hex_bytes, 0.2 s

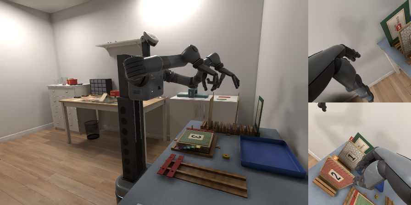R 306 100 887, -1 100 0, 94 1 -34, 17, tips 17 30 124, 25 63 125, 6 63 125, -13 40 67. L 504 116 1097, 0 100 0, -89 0 46, 96, tips 17 13 122, 29 -106 123, 6 -107 125, -18 -107 121. Base. Camera 348, -1 19 98, 100 3 0

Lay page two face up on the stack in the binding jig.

94E8728247F58048F2D53800800800800800800800800800800800800800800800800800800000800800800800800800800800800800800800800800800
